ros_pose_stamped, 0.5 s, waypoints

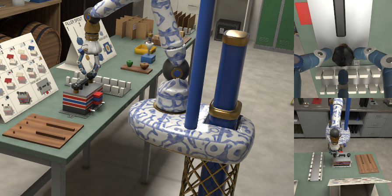R 452 -16 1000, -1 0 -100, 84 -55 -1, 41, tips 0 -28 146, 25 14 146, -24 15 147. Base. Camera -324 1637 1635, 27 -89 -38, -94 -32 8
pose: {position: {x: 0.4518, y: -0.0160, z: 1.0001}, orientation: {x: -0.880, y: -0.476, z: 0.006, w: 0.002}}
gripper: {position: 0.0408}
thumb: {thumb_x: 0.0000, thumb_y: -0.0284, thumb_z: 0.1462}
index: {index_x: 0.0248, index_y: 0.0137, index_z: 0.1462}
middle: {middle_x: -0.0244, middle_y: 0.0146, middle_z: 0.1468}
base: {forward: 0.0000, left: 0.0000, turn_left: 0.000}

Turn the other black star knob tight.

pose: {position: {x: 0.4518, y: -0.0159, z: 0.9999}, orientation: {x: -0.476, y: -0.880, z: 0.000, w: 0.005}}
gripper: {position: 0.0403}
thumb: {thumb_x: 0.0000, thumb_y: -0.0276, thumb_z: 0.1461}
index: {index_x: 0.0249, index_y: 0.0138, index_z: 0.1462}
middle: {middle_x: -0.0243, middle_y: 0.0146, middle_z: 0.1469}
base: {forward: 0.0001, left: 0.0000, turn_left: 0.000}
